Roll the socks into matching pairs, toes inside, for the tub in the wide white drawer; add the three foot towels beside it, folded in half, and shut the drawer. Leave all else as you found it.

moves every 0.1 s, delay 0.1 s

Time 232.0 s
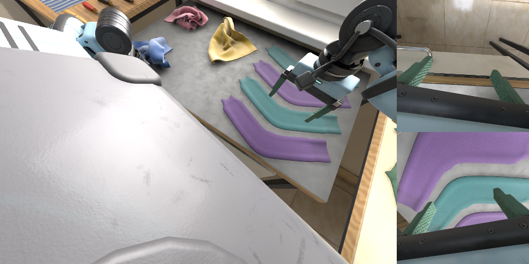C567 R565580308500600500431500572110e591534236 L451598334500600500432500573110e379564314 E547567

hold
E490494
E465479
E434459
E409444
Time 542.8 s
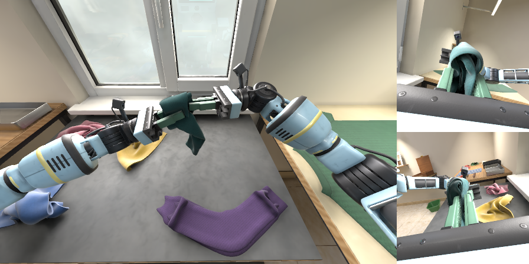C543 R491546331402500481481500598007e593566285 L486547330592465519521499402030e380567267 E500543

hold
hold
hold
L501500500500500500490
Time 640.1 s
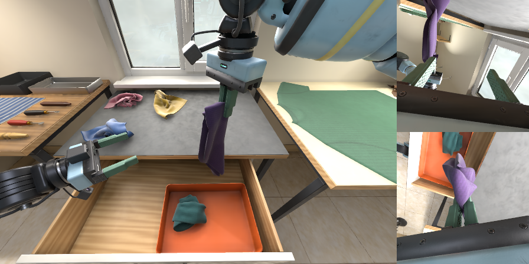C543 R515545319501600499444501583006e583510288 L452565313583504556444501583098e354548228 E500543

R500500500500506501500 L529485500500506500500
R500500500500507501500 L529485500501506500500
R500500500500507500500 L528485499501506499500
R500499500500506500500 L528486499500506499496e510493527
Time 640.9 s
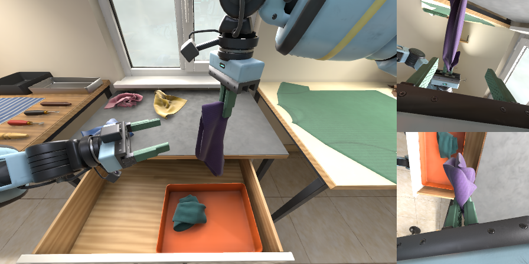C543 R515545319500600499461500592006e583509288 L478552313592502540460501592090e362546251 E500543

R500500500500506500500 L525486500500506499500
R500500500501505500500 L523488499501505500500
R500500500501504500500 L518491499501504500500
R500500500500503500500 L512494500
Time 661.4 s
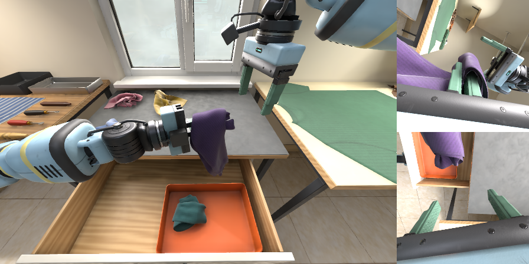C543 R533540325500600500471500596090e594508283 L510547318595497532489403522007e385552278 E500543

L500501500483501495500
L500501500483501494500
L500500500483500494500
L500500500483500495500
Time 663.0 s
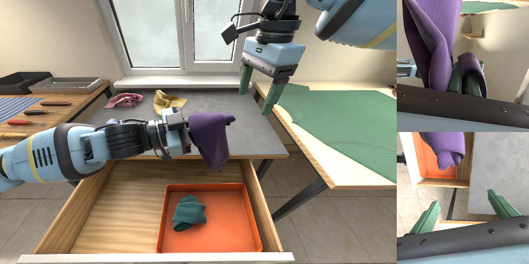C543 R533540325500600500471500596090e594508283 L510548318595498531469483594006e385557277 E500543

L500500500483501495500
L500500500483501495500
L500500500484501495500
L500500500487500496500
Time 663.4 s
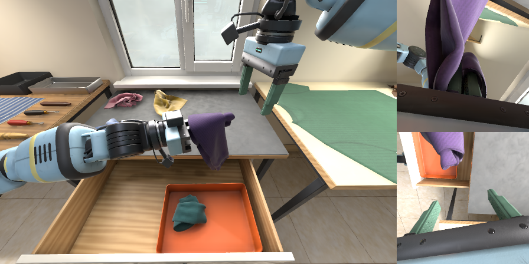C543 R533540325500600500471500596090e594508283 L510548318595498530470508595006e385557277 E500543

L500500500491500498500
hold
L500500500499500499500
hold
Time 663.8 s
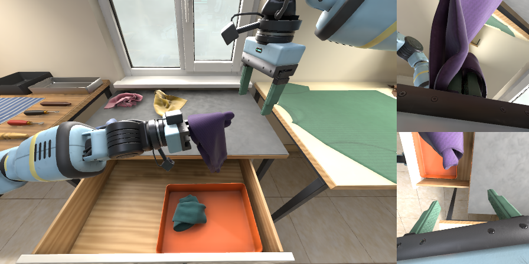C543 R533540325500600500471500596090e594508283 L510548318595499530471522593006e386557277 E500543

hold
hold
hold
hold
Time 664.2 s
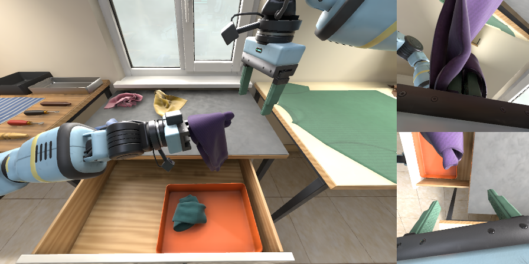C543 R533540325500600500471500596090e594508283 L510548318595498530471522593006e386558277 E500543

hold
hold
hold
hold
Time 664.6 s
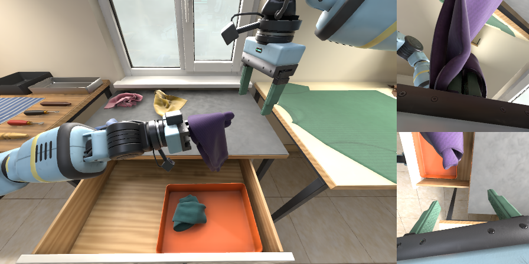C543 R533540325500600500471500596090e594508283 L510548318595498530471522593006e386558277 E500543

L500501500497500499500
L500501500494501498500
L500502500489501495500
L500503500485500494500
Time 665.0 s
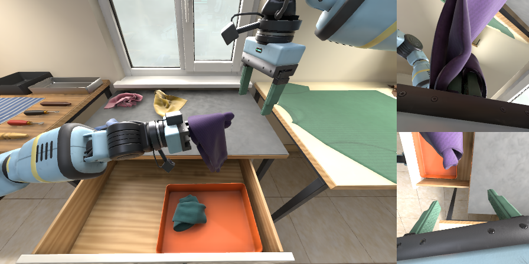C543 R533540325500600500471500596090e594508283 L510548318596498529473529592006e386559276 E500543

L500504500484500493500
L500502500484501493500
L500503500483501493500
L500503500483501494500
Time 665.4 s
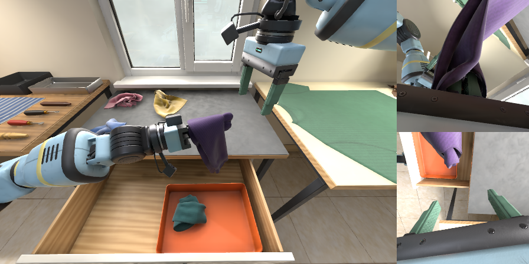C543 R533540325500600500471500596090e594508283 L510550318595495529477550583006e386563275 E500543

L500503500483501494500
L500501501484501493500
L500502501483501494500
L500502500483502494500
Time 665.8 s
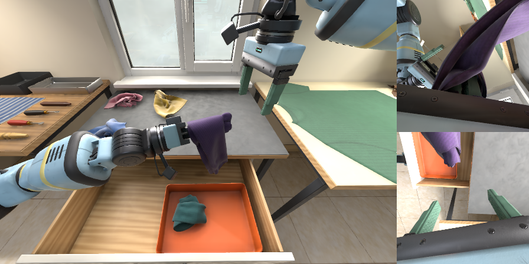C543 R533540325500600500471500596090e594508283 L510551318595493529485574566006e387568274 E500543

L500502500483502494500
L500501500484501494500
L500501500484502494500e501504499
L500501500483502494500e500499500
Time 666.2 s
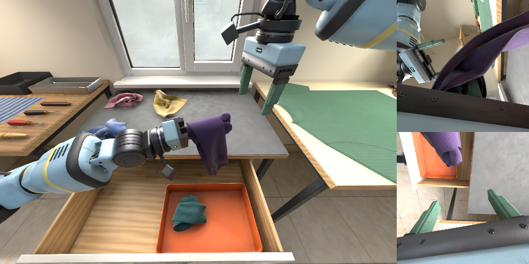C543 R533540325500600500471500596090e594508283 L510552318595492529493588548006e388569274 E500543

L500501500483501494500
L500501499483502494500
L500501500483502494500
L500501501484502495500
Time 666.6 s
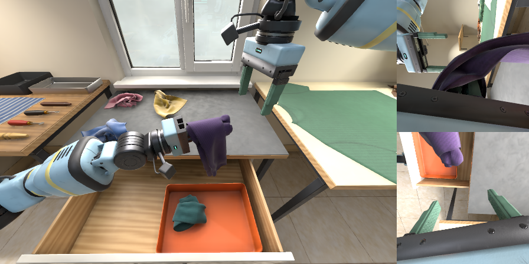C543 R533540325500600500471500596090e594508283 L510552318595490528503597524006e388570273 E500543

L500502500484502495500
L499500500483502494500e499497501
L500501500482502494500
L500501501483502495500
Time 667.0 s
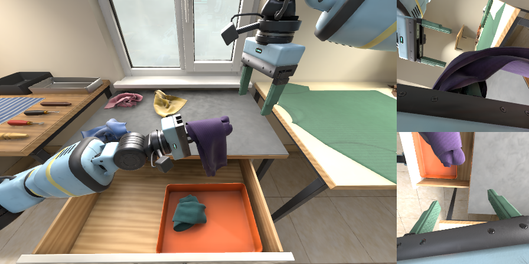C543 R533540325500600500471500596090e594508283 L510552318595489528513599495006e388571273 E500543

L500501500484502495500e502508497
L499500500484502494500e504514495
L499501500483503494500
L499501501483503494500e503510496
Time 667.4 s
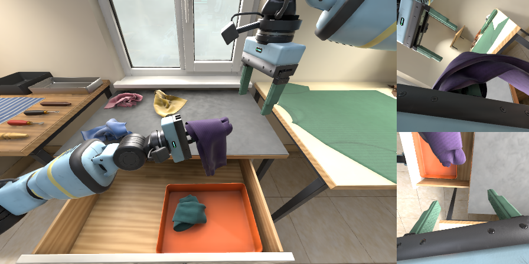C543 R533540325500600500471500596090e594508283 L510553318595488528520594473006e389574272 E500543

L499500500483502495500e501504498
L499500500483502495500
L499500500483502495500
L500501500483503495500e499498501
